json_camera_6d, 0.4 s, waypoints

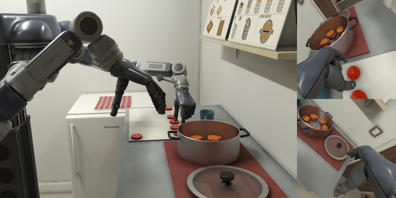R -29 28 770, 3 97 25, 98 -8 20, 96, tips 15 -12 123, 21 106 124, 4 106 125, -13 107 122, -28 104 102. L 133 97 1306, -14 97 20, -30 -23 93, 39, tips 15 -10 125, 15 -84 126, 6 -44 74, -10 -40 66, -21 -39 59. Base. Camera 490, -2 -97 -25
{"right": {"position": [-0.029, 0.028, 0.770], "rotation": [-0.218, -0.239, 0.946, 0.976, -0.078, 0.205], "gripper": 0.096, "thumb": [0.015, -0.012, 0.123], "index": [0.021, 0.106, 0.124], "middle": [0.004, 0.106, 0.125], "ring": [-0.013, 0.107, 0.122], "little": [-0.028, 0.104, 0.102]}, "left": {"position": [0.133, 0.097, 1.306], "rotation": [-0.944, -0.071, -0.323, -0.300, -0.229, 0.926], "gripper": 0.039, "thumb": [0.015, -0.010, 0.125], "index": [0.015, -0.084, 0.126], "middle": [0.006, -0.044, 0.074], "ring": [-0.010, -0.040, 0.066], "little": [-0.021, -0.039, 0.059]}, "base": [0.000, 0.000, 0.000]}

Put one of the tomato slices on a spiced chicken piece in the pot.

{"right": {"position": [-0.029, 0.028, 0.770], "rotation": [-0.218, -0.239, 0.946, 0.976, -0.079, 0.205], "gripper": 0.096, "thumb": [0.015, -0.012, 0.123], "index": [0.021, 0.106, 0.124], "middle": [0.004, 0.106, 0.125], "ring": [-0.013, 0.107, 0.122], "little": [-0.028, 0.104, 0.102]}, "left": {"position": [0.136, 0.133, 1.309], "rotation": [-0.944, -0.071, -0.323, -0.299, -0.230, 0.926], "gripper": 0.032, "thumb": [0.015, -0.016, 0.125], "index": [0.015, -0.081, 0.126], "middle": [0.006, -0.044, 0.074], "ring": [-0.010, -0.040, 0.066], "little": [-0.022, -0.039, 0.059]}, "base": [0.000, 0.000, 0.000]}
